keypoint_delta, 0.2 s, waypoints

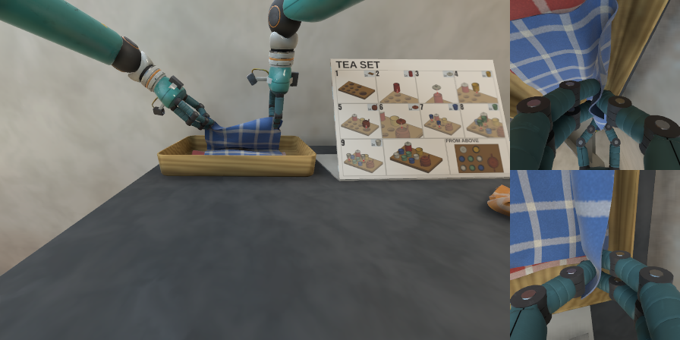R 62 66 525, -1 96 29, 0 -29 96, 0, tips 0 -7 146, 12 4 147, -12 3 147. L -143 65 520, 71 68 19, 6 -33 94, 0, tips 0 9 147, 12 -4 147, -12 -4 148. Base. Head 0 23. Camera 975, 0 39 92, 100 0 0

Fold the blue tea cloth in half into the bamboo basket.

R500502498500502496500502496t500513494i500490496m500489495 L501501499499504493496505494t500486493i500510495m500511495 B500500500 E500500
